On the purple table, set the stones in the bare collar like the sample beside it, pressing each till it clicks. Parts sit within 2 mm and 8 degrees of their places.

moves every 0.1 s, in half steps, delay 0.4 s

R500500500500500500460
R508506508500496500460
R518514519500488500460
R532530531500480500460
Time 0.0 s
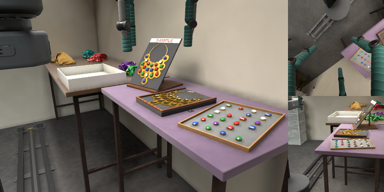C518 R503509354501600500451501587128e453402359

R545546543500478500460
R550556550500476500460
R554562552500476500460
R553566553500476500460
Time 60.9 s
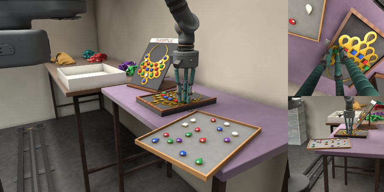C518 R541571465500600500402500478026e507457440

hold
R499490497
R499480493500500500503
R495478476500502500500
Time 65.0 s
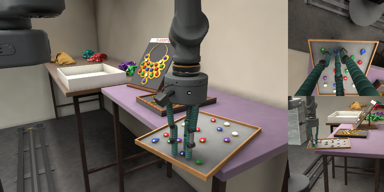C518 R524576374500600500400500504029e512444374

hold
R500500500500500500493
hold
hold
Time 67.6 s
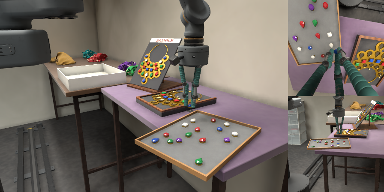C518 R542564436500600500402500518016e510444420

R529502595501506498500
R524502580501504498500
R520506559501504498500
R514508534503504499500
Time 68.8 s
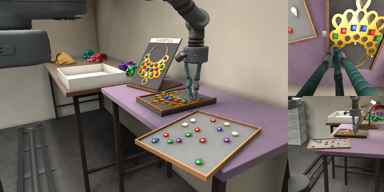C518 R553568472500600500404500527016e509466443

R501514498
R503516499
R502516501
R500518500
R500520500
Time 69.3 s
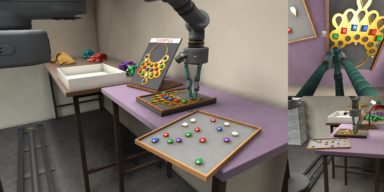C518 R553569471500600500404500527016e509467443

R500520500
hold
hold
R500510500499500502508
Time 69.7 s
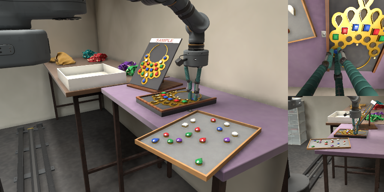C518 R553571471501600501404500527016e509470443

R500502500499500502510
R500500500500500500506
hold
hold
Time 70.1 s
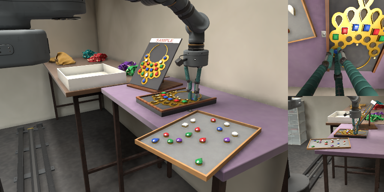C518 R553571471500600500404500527017e509470443

hold
hold
hold
R501488498
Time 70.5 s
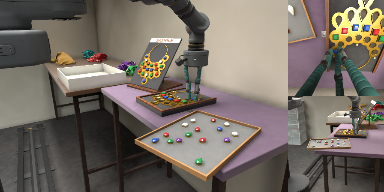C518 R553571471500600500404500527023e509469443

R501478492500500500505
R505476474
R509480454500496500500
R514486428499494502500
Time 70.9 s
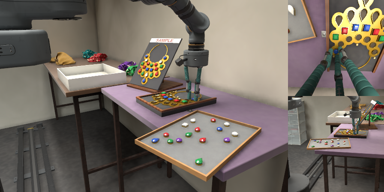C518 R553570471500600500404500527023e509468443

R518492408
R523496397500496500500
R521498396500494500500
R520500398500494500500
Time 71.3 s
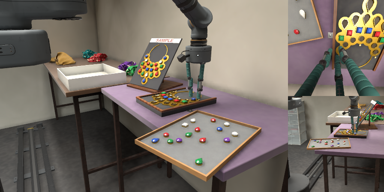C518 R555566462500600500403500525028e511461437

R520502399500496500500
R522504398499496502500
R522508398499494502500
R520516398500494500500
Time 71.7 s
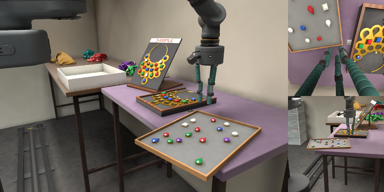C518 R560566439500600500402500521028e516456422

R520520399500496500500
R517520409500496500500
R517518427498496499500
R511514448498496499500
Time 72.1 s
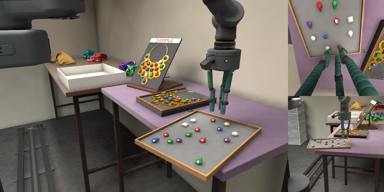C518 R564567420500600500402500518028e519456411

R507508468500496500500
R505502483
R501502494498498499500
R500502500
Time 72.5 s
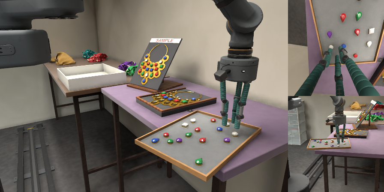C518 R567571402500600500401500515028e522460398

hold
hold
hold
hold
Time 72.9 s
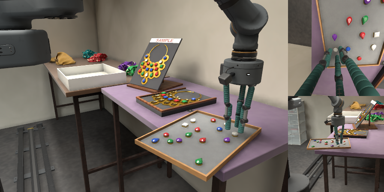C518 R568572398500600500401500513028e522461394

R499510497
R500520496
R502520494
R503512499
hold
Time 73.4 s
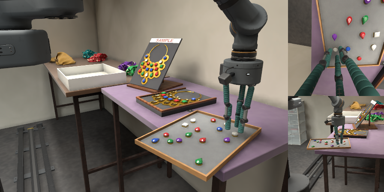C518 R568572399500600500401500513028e522462395

hold
R500500500
R501500498500500500483
hold
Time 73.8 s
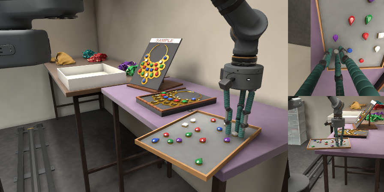C518 R568576398500600500401500513028e523464395

R500500500
hold
hold
hold
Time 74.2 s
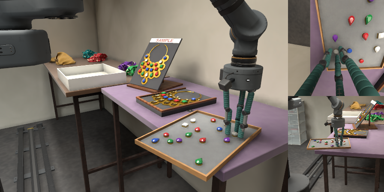C518 R568576398500600499401500513026e523464395

R500500500500500500493
hold
hold
hold
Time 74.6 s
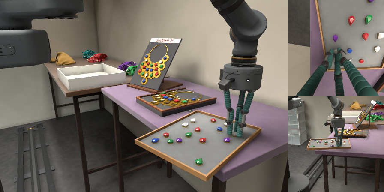C518 R568576398500600499401500513016e523464395

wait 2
R499478502
R497454507
R492448523500502500500
R486458542500504500500
R480472567499504502500e486474538
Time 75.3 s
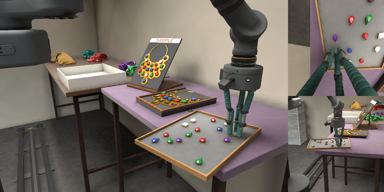C518 R568575398500600499401500513016e522463395

R473482587499504502500e484480552
R468490593500504500500
R469496596502506501500
R470500594
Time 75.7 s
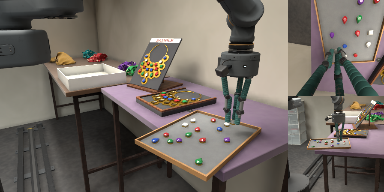C518 R566566403501600500401501514016e521455397

R470502594499504502500
R470500594500506500500
R470500594
R470500594500504500500
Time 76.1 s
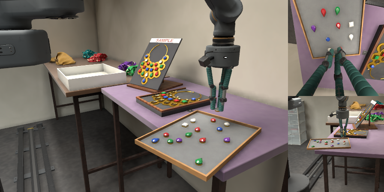C518 R560563425500600500402500518016e516451413

R470500594500504500500
R472500595500504500500
R472502590500506500500
R476504575
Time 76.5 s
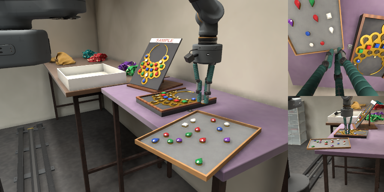C518 R554564443500600500402500521016e513452424

R482506556502504501500
R490508533502504501500
R497512516
R498516504500502500500
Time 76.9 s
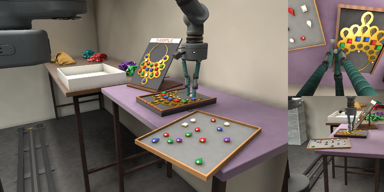C518 R548564463500600499403500525016e508454438

R499516502
R500510500
hold
hold
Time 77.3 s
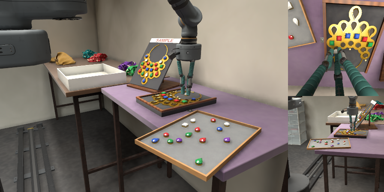C518 R545566471499600499404499527016e506458444

R500500500
hold
R500508500
R502514501500498500500
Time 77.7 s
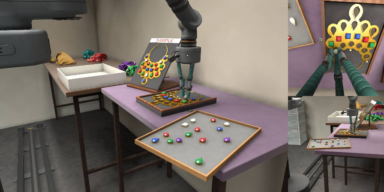C518 R545568471499600500404500528016e507459444

R502516501
R500516500
R500518500
R500520500
R500522500
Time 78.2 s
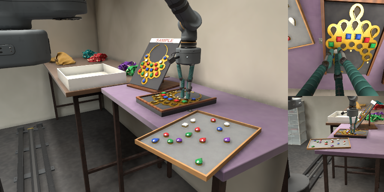C518 R545570471499600499404499527016e507461444

hold
hold
R500510500500498500508
R500502500500498500510
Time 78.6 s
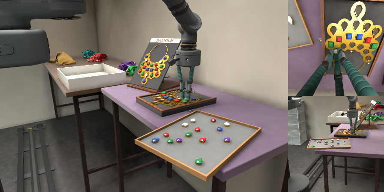C518 R545571471500600500404500527016e507463444

R500500500500500500506
hold
hold
hold
hold
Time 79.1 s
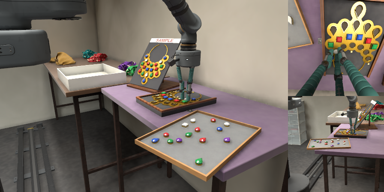C518 R545572471500600500403500526020e507462444

hold
hold
R499490497
R497480492500500500505
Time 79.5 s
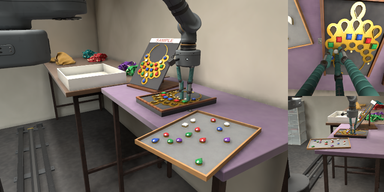C518 R545571471500600500404500526023e507462444

R491478474
R481480453
R470486428499502502500
R463490410
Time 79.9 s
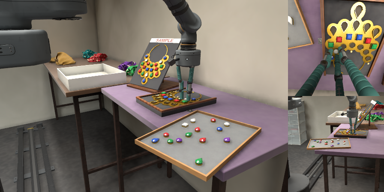C518 R545570471500600500404500526023e507459443

R460496400500502500500
R459498399500502500500
R455500398499502502500
R456502400
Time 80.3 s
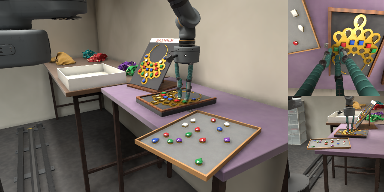C518 R540566459500600500404500527028e507448435

R457506398499502502500
R457510398e501486433
R459514399499502502500
R460518402
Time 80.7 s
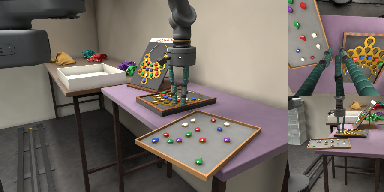C518 R531566438501600500404500528028e506439422

R461520413499504502500
R468518427
R477514448
R486510468
